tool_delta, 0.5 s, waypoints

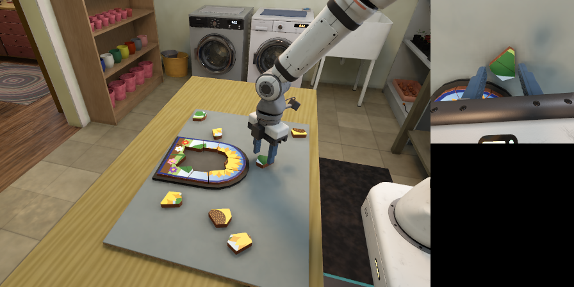R 141 494 606, 0 100 0, 56 0 -83, 49. Camera 539, 0 60 80, 100 1 0

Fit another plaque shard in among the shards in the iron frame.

R501500508500500501500
